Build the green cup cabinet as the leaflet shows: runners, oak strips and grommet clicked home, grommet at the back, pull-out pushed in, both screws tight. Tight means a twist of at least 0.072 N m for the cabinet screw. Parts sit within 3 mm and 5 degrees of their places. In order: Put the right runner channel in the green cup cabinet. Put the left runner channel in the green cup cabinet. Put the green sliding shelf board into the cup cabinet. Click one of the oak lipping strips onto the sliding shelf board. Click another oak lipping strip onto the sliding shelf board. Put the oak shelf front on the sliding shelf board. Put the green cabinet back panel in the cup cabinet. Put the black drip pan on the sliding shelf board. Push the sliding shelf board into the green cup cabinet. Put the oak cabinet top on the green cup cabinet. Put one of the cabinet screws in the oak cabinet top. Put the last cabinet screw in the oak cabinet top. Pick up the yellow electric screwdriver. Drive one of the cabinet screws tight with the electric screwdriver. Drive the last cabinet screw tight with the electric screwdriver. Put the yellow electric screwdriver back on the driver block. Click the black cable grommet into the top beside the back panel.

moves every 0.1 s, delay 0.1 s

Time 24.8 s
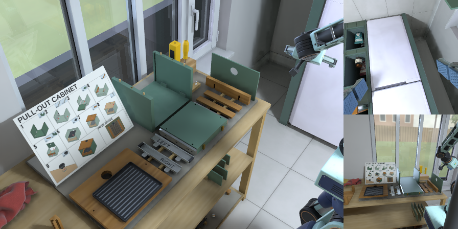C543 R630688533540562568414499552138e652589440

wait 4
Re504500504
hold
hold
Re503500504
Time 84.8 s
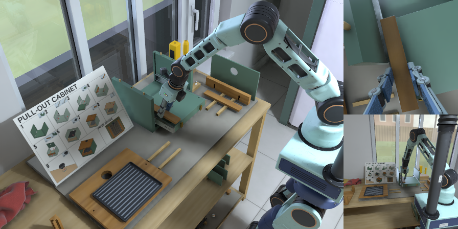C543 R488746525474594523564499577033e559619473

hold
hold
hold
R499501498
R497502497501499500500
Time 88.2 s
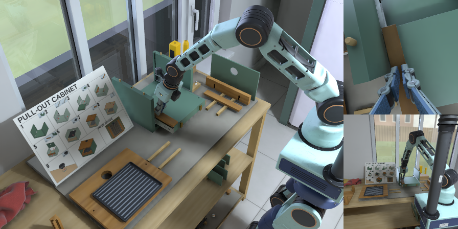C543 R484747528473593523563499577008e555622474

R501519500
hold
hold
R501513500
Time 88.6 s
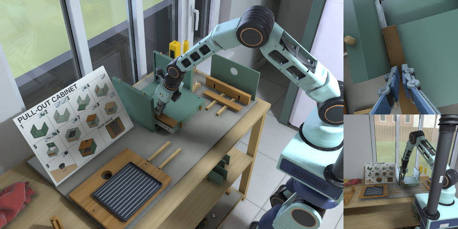C543 R484747528472593524563499577008e555623475

R501508500
R501502500
R502497499
R506494494
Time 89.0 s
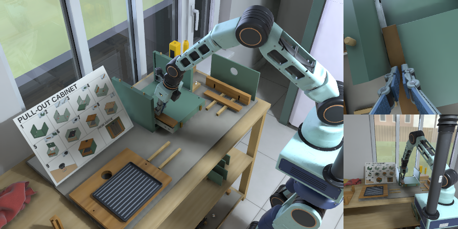C543 R484747528473594523563499577008e556623474

R508492489500500500533
R506496491
hold
R500501500
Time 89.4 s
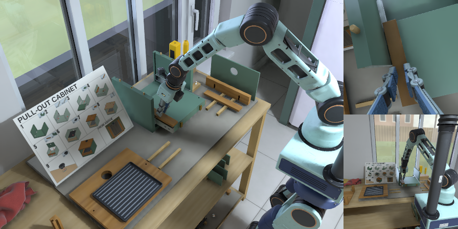C543 R486745524473594523563499577023e558619472

hold
hold
hold
R500501500
R500502500
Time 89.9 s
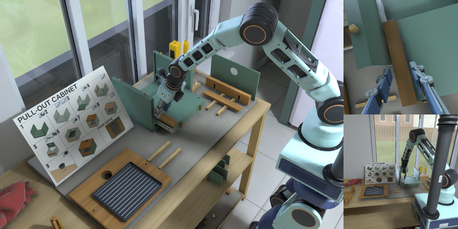C543 R486745525473594523563499577041e558619472

R500504500
R500507500
R500509500
R500509500
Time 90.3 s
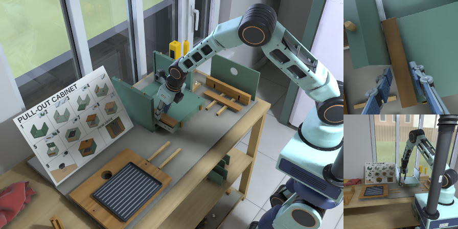C543 R486747524473594523563499577041e557620472

hold
hold
R500500501
R500501501500500500490
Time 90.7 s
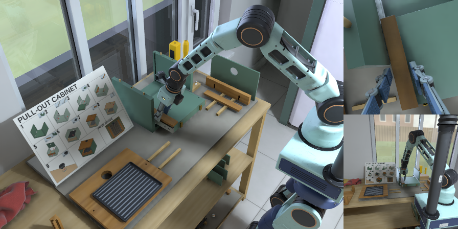C543 R486749524473594523563499577041e556622473

R500501500
hold
hold
hold
hold
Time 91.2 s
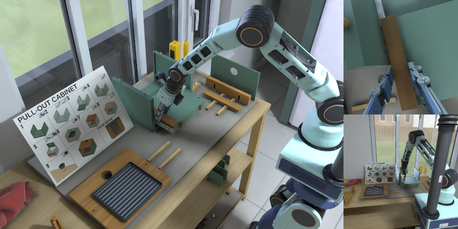C543 R486749525473594523563499577034e556622473

R500499500
R500497500
R500495500
hold
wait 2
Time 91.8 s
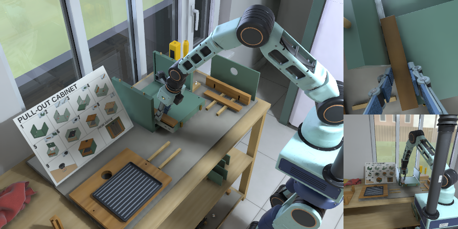C543 R486749524474594523563499577034e556621473

R500497500500500501511
hold
hold
hold
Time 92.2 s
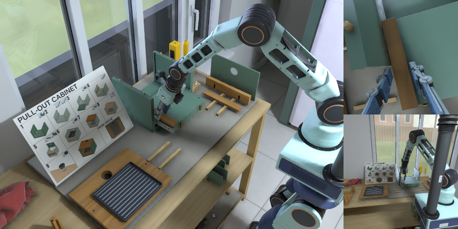C543 R486748525473593523563500577045e557621473

hold
hold
hold
R503496498
R506491496
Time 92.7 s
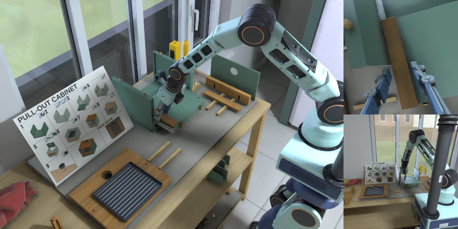C543 R486748524473594523563499577045e557621473

R515482493
R525477492
R536479498
R542487508
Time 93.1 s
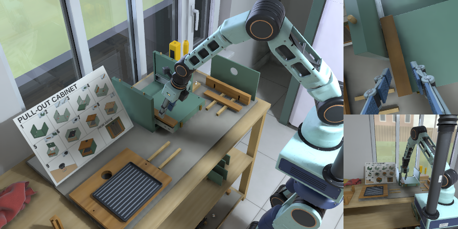C543 R493741522473593523563500577045e563614471

R546496522
R547503532
R547507536499501500500
R547508536
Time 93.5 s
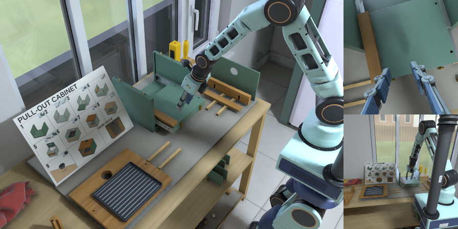C543 R512739530473593523563499577045e575606478

R548507533
R549506530500501500500
R552504528
R554504526
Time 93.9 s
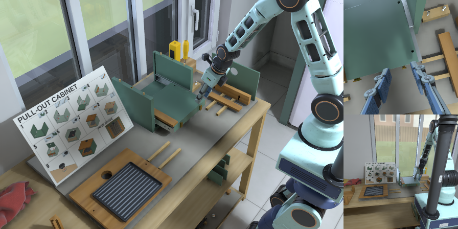C543 R533742545473593523564500576045e587604493

R552507523
R547511522
R539520520
R529526518
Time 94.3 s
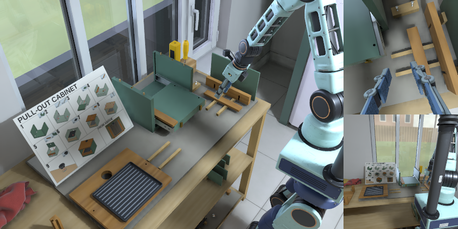C543 R555745555473593523565500576045e604604504

R518524512
R510517507500500500500
R505509503
hold
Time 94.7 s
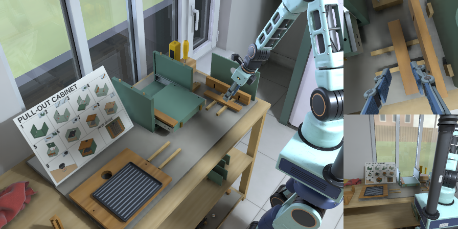C543 R564755561473594523564500576045e610611515

hold
hold
R500506502
R499512504
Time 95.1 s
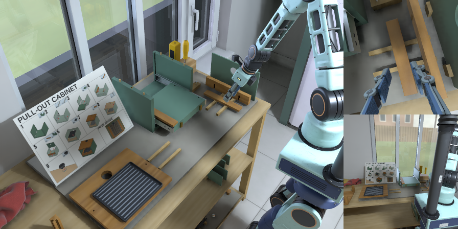C543 R565755561473594523565500576045e610611516

R497519506500500499500
R496521507
R496519505
R498513503
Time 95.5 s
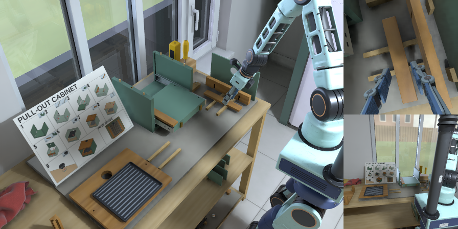C543 R564763564474594523564499576045e607617521

R498507501
R499502501
R499502501
hold
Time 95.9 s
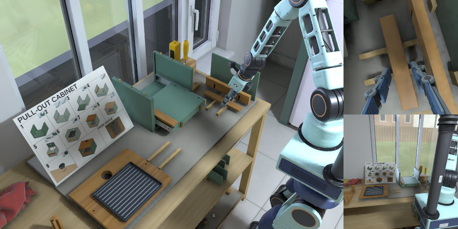C543 R563766564474594523565499576045e606620524

hold
R499502501500500500490
R499502501500500500490
R499502501500500500490
R499502500500500501490
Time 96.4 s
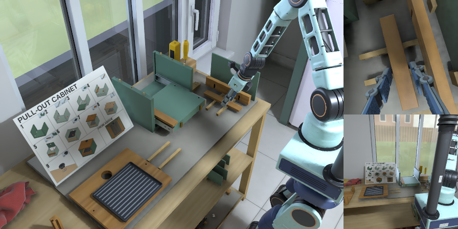C543 R563766564475594523565499576036e605620523

R499502500500500501490
R499502500500500500490
R499502500500500500490
hold
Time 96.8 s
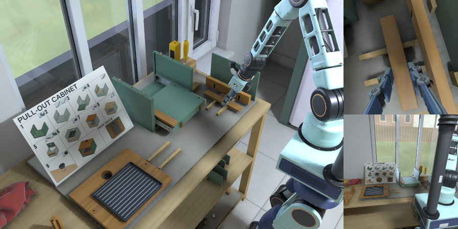C543 R563766564474594523565499576033e606620523

hold
hold
R499497499
R499491498
